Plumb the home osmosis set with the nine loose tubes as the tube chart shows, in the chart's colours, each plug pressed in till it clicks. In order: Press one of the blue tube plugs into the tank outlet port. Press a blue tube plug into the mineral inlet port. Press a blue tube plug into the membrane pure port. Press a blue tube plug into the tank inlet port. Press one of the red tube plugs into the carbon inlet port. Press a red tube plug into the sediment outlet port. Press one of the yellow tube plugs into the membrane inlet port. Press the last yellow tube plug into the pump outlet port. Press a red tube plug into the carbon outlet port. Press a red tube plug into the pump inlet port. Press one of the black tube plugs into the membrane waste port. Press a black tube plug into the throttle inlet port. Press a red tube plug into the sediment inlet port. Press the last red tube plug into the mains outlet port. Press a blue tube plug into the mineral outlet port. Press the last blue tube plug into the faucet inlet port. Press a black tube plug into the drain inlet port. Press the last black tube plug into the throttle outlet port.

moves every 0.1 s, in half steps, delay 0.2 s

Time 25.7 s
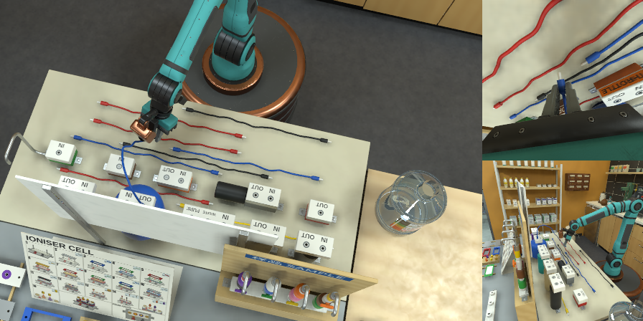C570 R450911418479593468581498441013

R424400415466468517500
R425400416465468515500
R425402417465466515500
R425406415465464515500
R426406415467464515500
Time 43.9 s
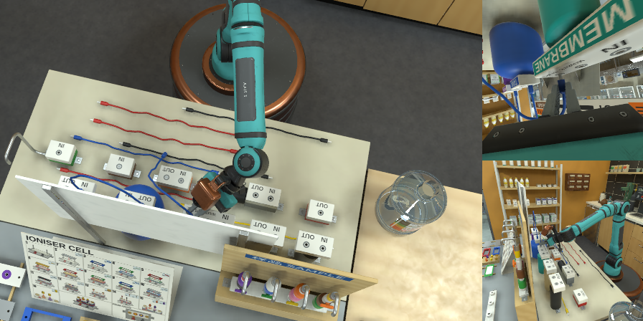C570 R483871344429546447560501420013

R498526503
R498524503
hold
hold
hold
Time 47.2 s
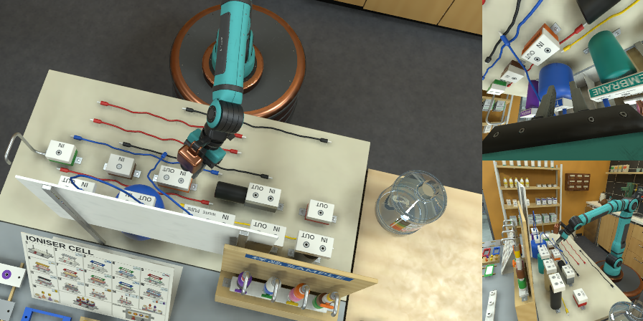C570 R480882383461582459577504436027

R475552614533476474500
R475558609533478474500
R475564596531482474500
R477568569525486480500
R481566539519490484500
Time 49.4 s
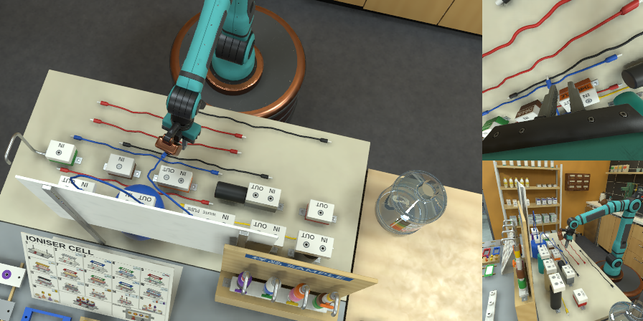C570 R470905410490598481589501455021

R440558500495490503500
R454554491496492502500
R470548481
R481540476
R490530481
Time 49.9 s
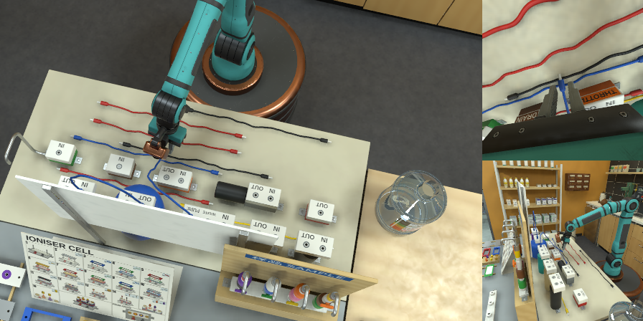C570 R459915409490597479592501461021

R494520485498500501500
hold
hold
hold
R501498502500500500479
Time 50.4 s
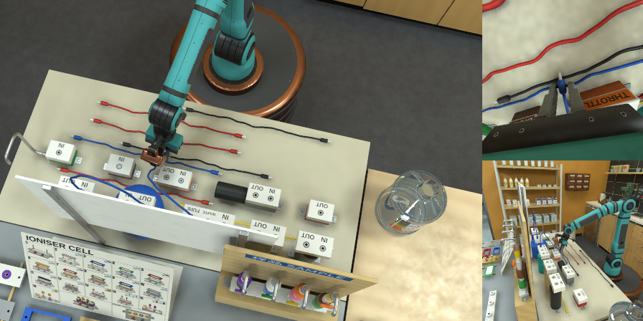C570 R457921406490597478592501461021

hold
hold
hold
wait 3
R500474506496500500500
R501448508492498501500
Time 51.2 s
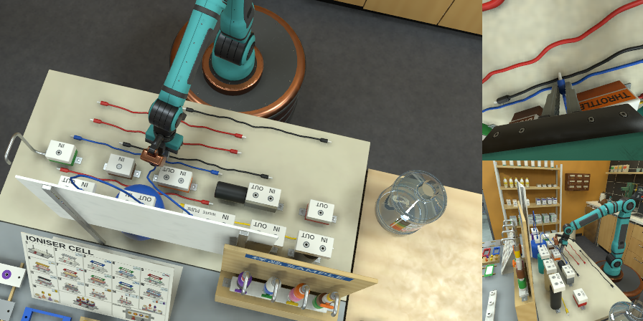C570 R457921406490597478592501461013

R494416500482494503500
R484394483474490505500
R473380461466486505500
R469374443460482507500
R466374431456478508500
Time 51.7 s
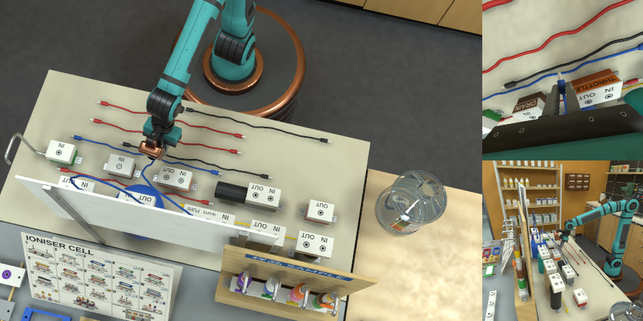C570 R456908405490594468593498464013

R467378427455476509500
R468382422455474509500
R468388417457474511500
R468394411457472509500
R467404404457472510500
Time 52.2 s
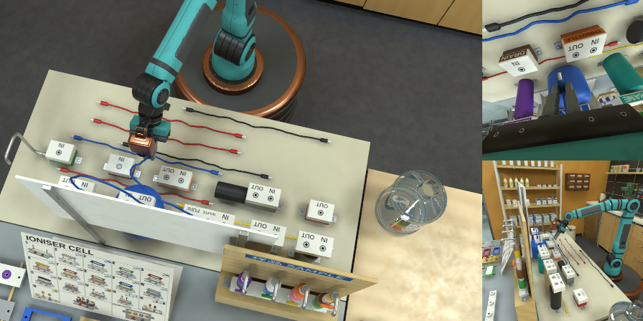C570 R449884391492581441598495480013

R463412394455472508500
R463422385456474506500
R462440382458476504500
R464458387460478503500
R470484403464480501500
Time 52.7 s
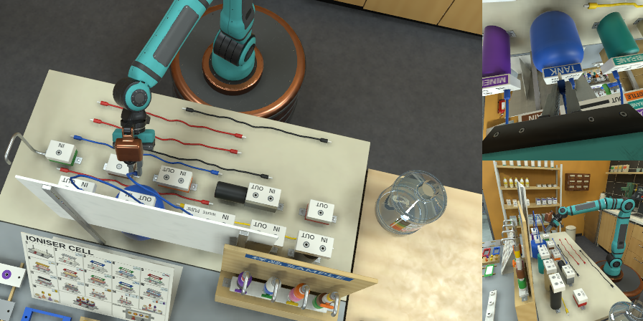C570 R442866368503559419600498502013

R478502425470484500500
R488510453478490500500
hold
hold
hold
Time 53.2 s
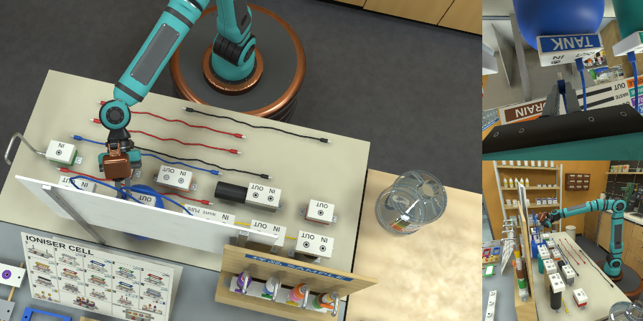C570 R437865354511543411599500512013

hold
R500498500
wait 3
R502508502
R500516504498500500500
R500524504
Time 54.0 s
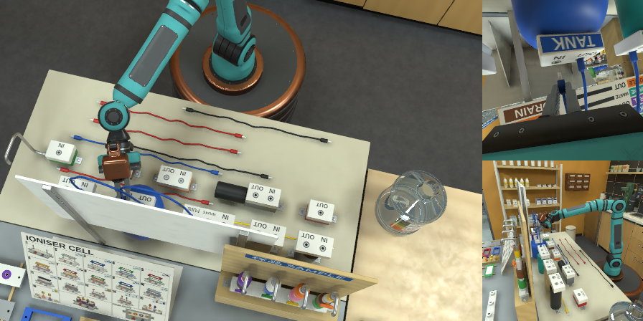C570 R437865353511542410599500512013

R500524502
R500524502
R502526502
R502526502
R502524502
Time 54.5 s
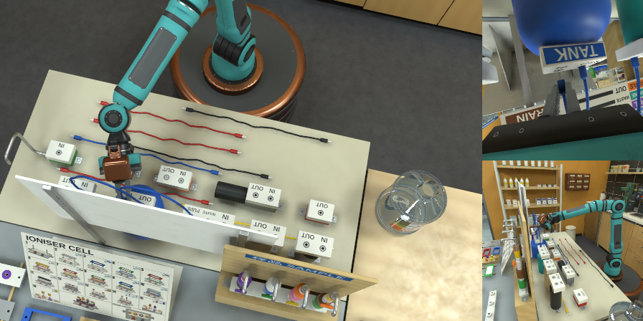C570 R437870353511541410599500512013

R502526500
R502526500
hold
hold
hold
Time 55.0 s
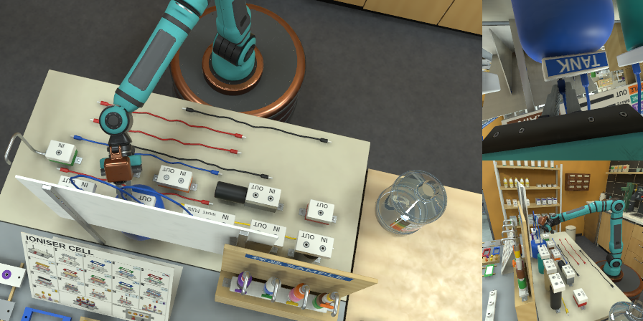C570 R437873354511540409599500512013

R502516500
hold
hold
R502508500
R502502500
R502500500
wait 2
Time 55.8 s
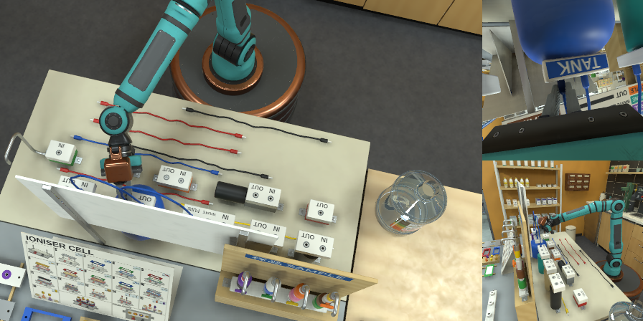C570 R437873354511540409599500512013

hold
R502496502500500500509
R502492502500500500514
hold
hold
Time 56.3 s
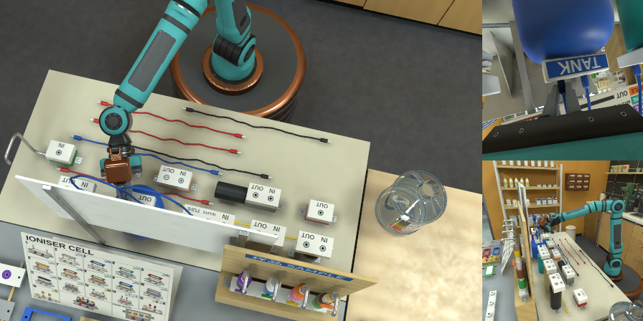C570 R437873353511541409599500512013

R502494502
hold
hold
R500484518
R500470536502500498500
R505460561511506493500
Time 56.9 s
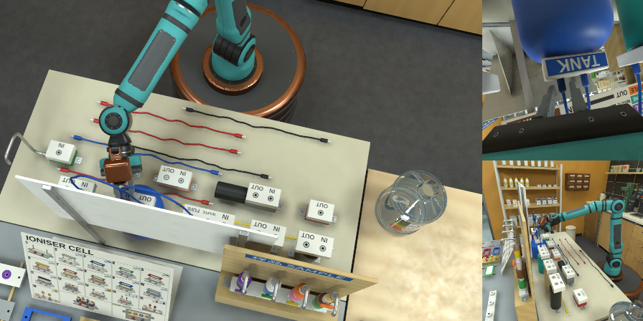C570 R437873354511541410599500512027

R515464574520516486500
R533478576527522479500
R549496573531526475500
R560512564532528474500
R565522557531530473500
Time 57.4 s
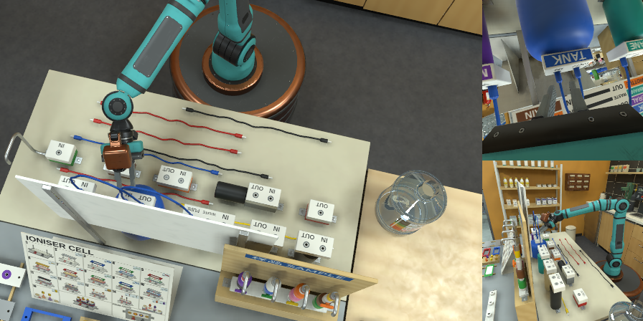C570 R439867365508549413600491504027

R567528555529532473500
R570530553528532472500
R569532552527532473500
R568532551527532471500
R565530548526534471500
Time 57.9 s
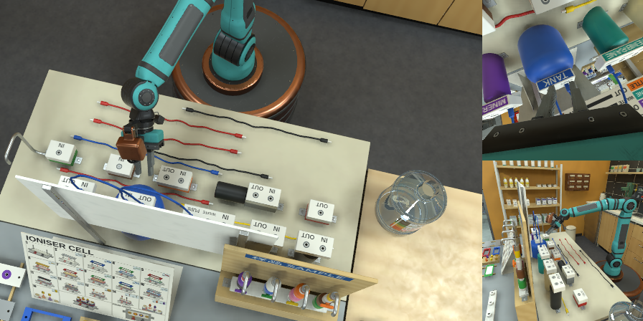C570 R452872377502565424595474480027

R565530550524534470500
R565530549525534469500
R565530548524534470500
R564530548523534470500
R564530547524534471500
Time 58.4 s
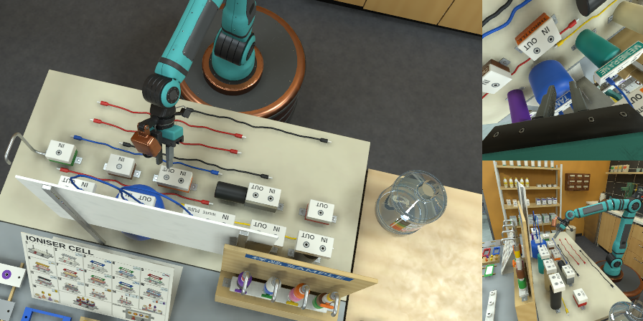C570 R465879386500577436580462454027

R564530548523534471500
R563530549523534471500
R564532550522536471500
R563530549523536469500
R566530549523534470500
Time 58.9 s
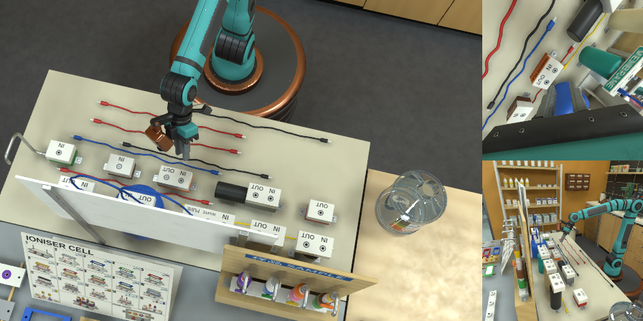C570 R478885395503586448558456431027

R565530550524534471500
R566532551524534470500
R566532551525534470500
R568534552524532471500
R570532553526532470500
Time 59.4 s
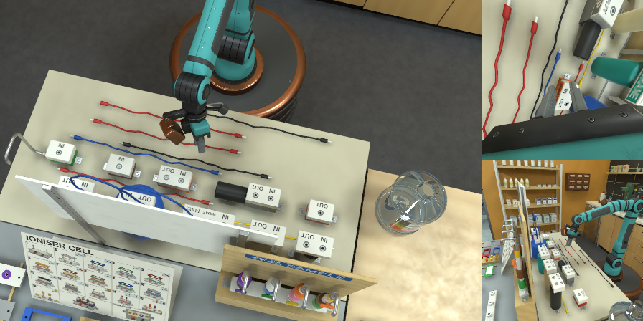C570 R489891404509591459533459415027

R569534554525532471500
R572534555528532470500
R574536556527530471500
R575540558529530471500
R574546558530528470500
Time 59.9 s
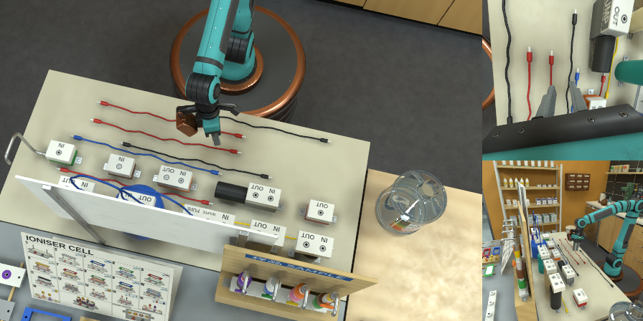C570 R504899415521594473502472404027

R569554556530526470500
R555562545529522473500
R541564534525518478500
R524548518517512485500
hold
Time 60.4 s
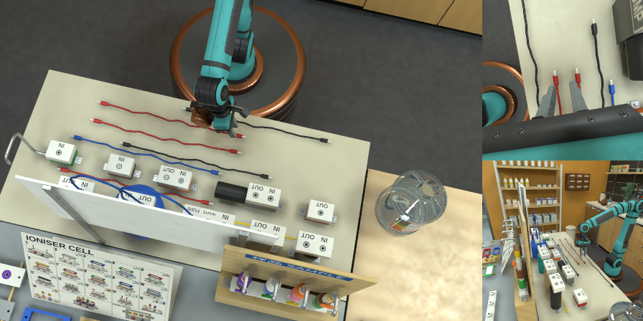C570 R518910425535593487480494402027

hold
hold
hold
hold
hold
hold
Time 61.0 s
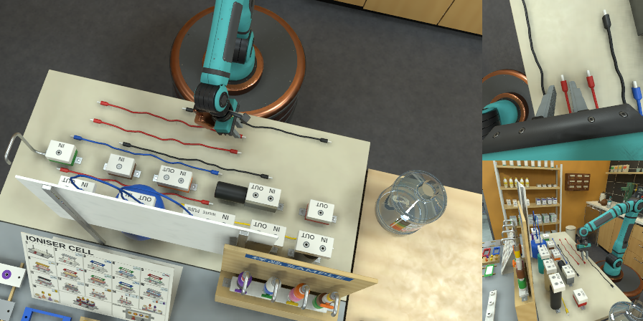C570 R520915427540591491476500403027

hold
R499514502500500500494
R496530501
R496542501
R498544500
R500536502
R500524502
R500514502
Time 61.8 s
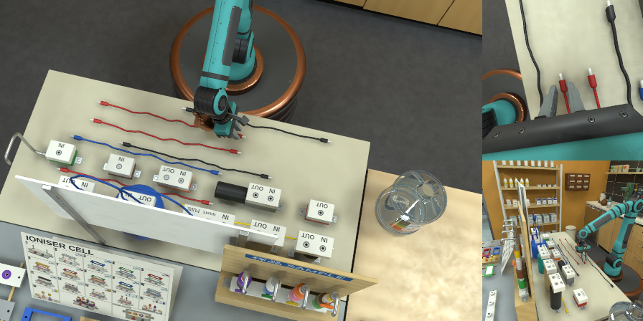C570 R519920427540591491477501403021

hold
hold
R500498502498500500479
hold
hold
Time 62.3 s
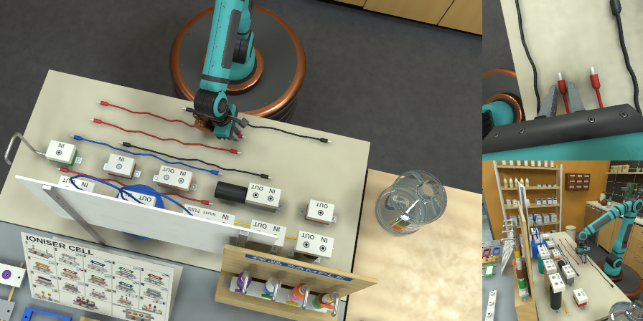C570 R519924427540591491477500403020

hold
hold
hold
R502482500490496511500
R503466497478490522500
R506454492469486532500
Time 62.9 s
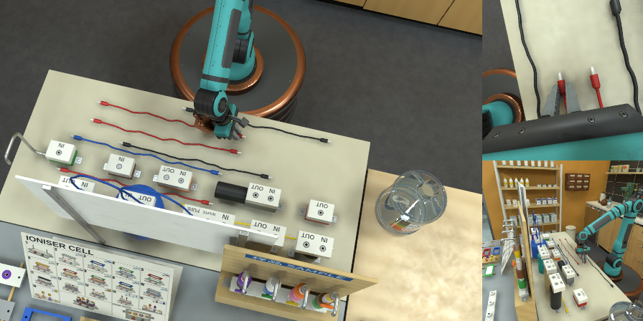C570 R519923427539592490477499403012

R510452490465484536500
R513454485464484535500
R515458483463484536500
R518460482463484537500
R522460480462486538500
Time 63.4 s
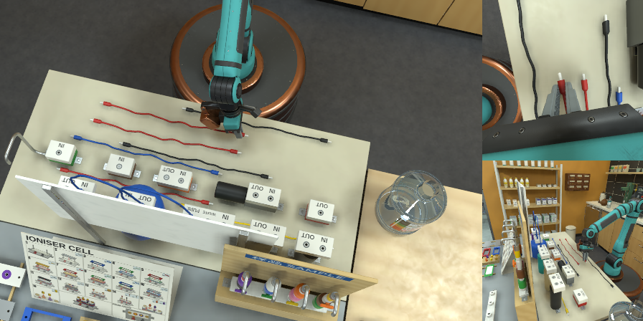C570 R521915424519594472490474404012

R525462478462486536500
R526462479463486537500
R528464478463486537500
R529464478464488538500
R533464476463488538500
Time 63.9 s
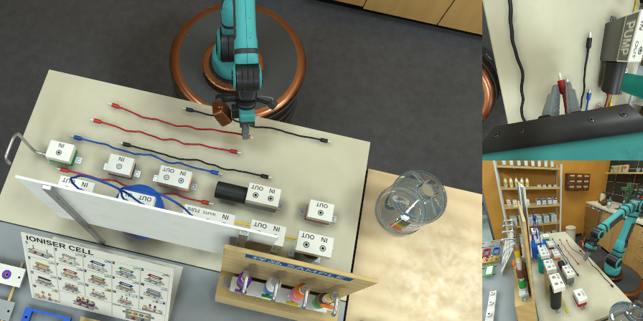C570 R525909420501588453508453412012

R535464475465490539500
R536462475465490539500
R538462476464490540500
R541460474463490540500
R544458473463490541500
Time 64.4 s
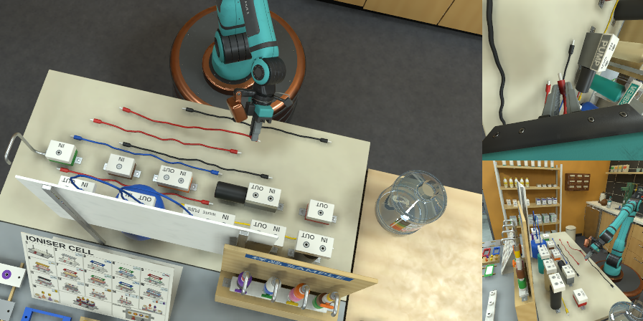C570 R532901415481570431531438428012

R546458472464492540500
R547458473463492541500
R548458471464494540500
R550456471463494542500
R552454470464494540500
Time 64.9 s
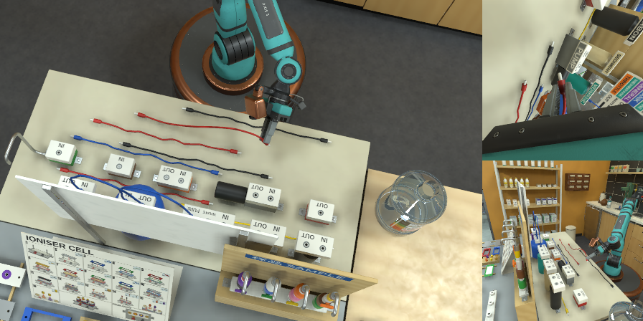C570 R540895410471547417550434444012

R554454470464496540500
R557452469463496541500
R558450468463498542500
R561448466465500544500
R565446464466500542500
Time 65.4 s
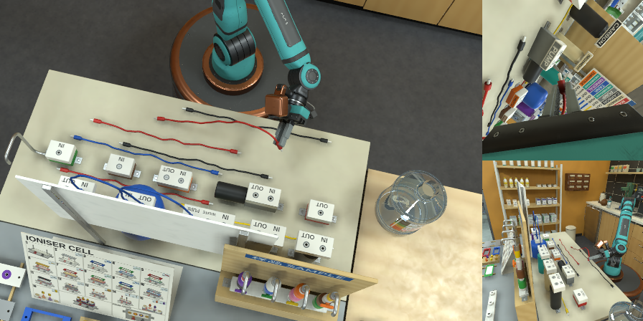C570 R551885403464514408571440463012

R567446463465502544500
R571444463466502544500
R576440458467506546500
R582434453470508545500
R588426445474510547500
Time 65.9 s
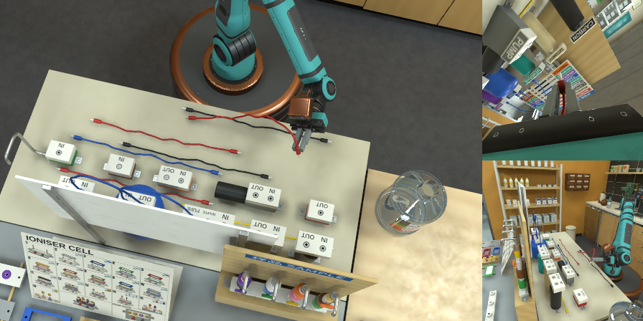C570 R564876396464485408585455474012

R592420437482512547500
R592418425496514545500
R586420414509514539500
R572432402525514528500
R550446392537512518500
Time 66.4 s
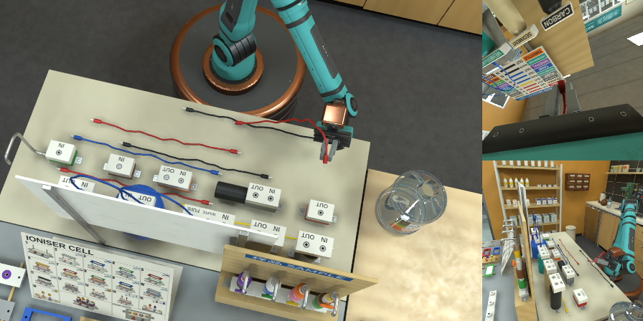C570 R584860382466463413594482471012

R526466384547510507500
R505482379551506500500
R487498374554504494500
R473510369554502489500
R463520364554502484500
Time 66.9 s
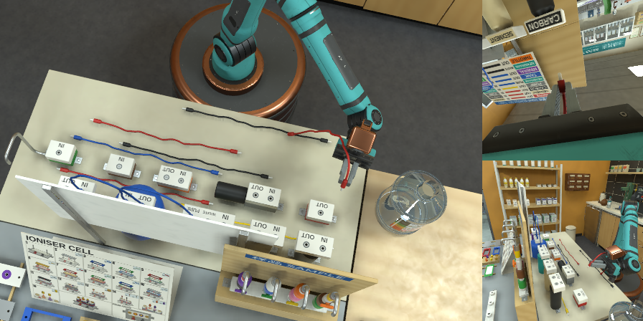C570 R590854359462487409592498462012

R455528363551500483500
R451532369550500481500
R451536380546498480500
R457540401542498480500
R466540425535498481500
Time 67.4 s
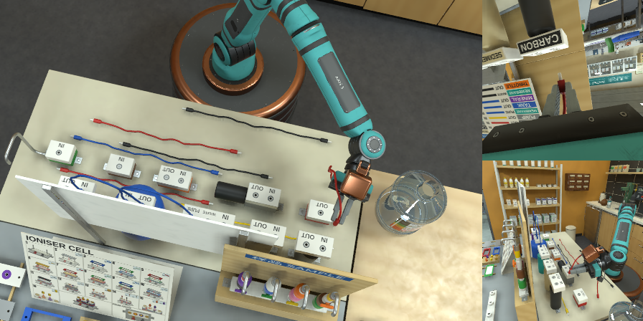C570 R583859335461520410592502461012

R479530455524500485500
R486516478
hold
hold
hold
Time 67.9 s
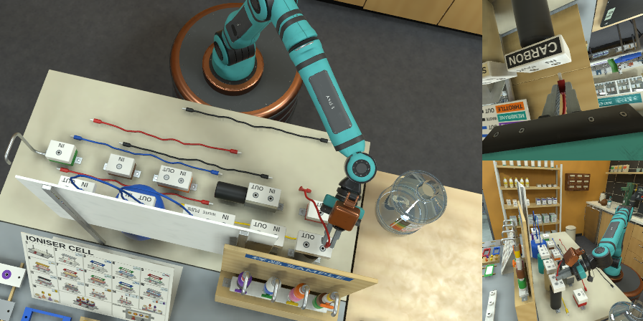C570 R578865322465540416592500461012

hold
R499496503
hold
R497494503
hold
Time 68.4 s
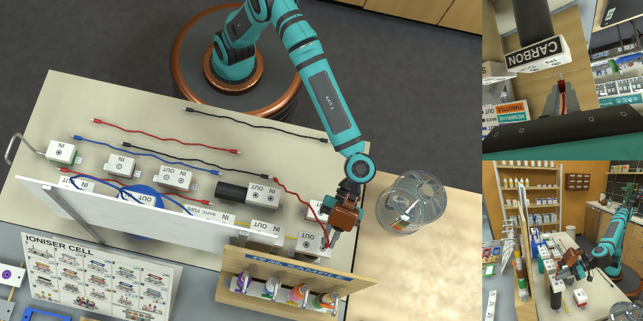C570 R578865322465540416592500461012

R495496504
hold
hold
hold
hold
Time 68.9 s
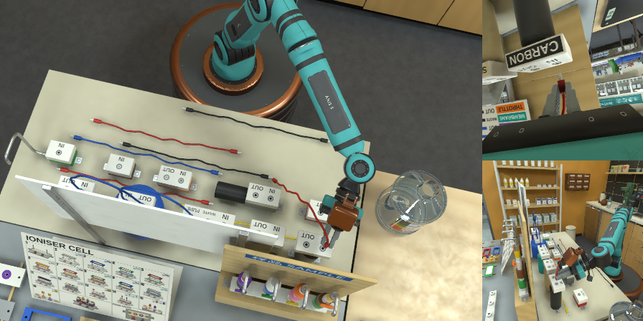C570 R577865322465540416592500461012

hold
hold
hold
hold
R499504503502500499500
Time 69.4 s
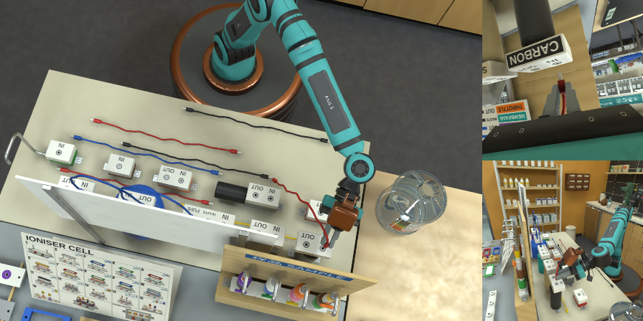C570 R577865322465540416592500461012

R498514501
R498520501
R498524501
R499524503
R499524503
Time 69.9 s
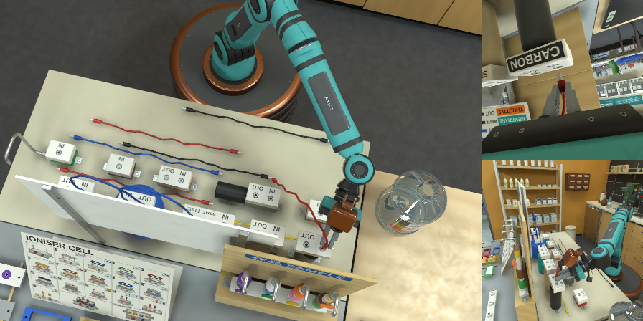C570 R577868322465541416592500461012

R499524503
R499524503
R499526503
R499524503
R501524502
